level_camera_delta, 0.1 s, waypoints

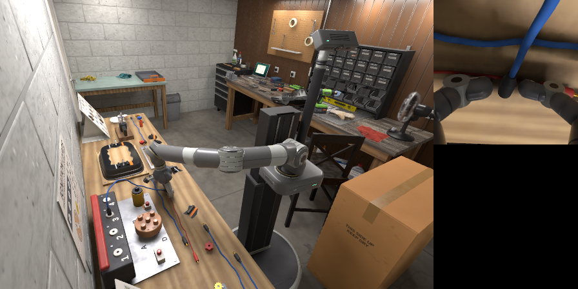R -226 859 961, 14 99 9, -52 0 85, 27, tips 0 -27 158, 30 125 157, 0 24 160, -30 125 157. Base. Camera 867, 3 49 87, 100 -5 0

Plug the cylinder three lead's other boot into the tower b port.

R500500500500500501501t500500500i500500500m500500500r500500500 B500500500
